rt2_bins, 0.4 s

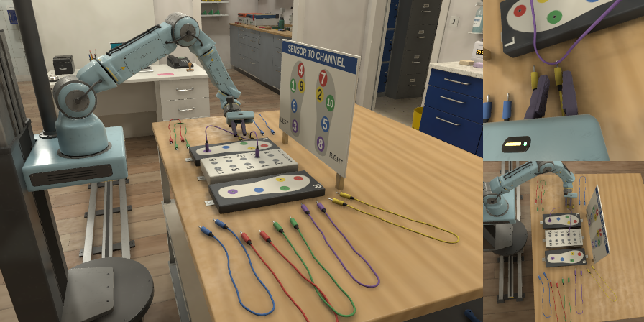R 585 4 25, -9 -83 -55, -99 10 1, 23. Base. Camera 205 -1211 480, 28 87 -41, 95 -31 0

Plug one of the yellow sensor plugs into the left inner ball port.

0 128 125 117 125 128 129 175 128 128 128
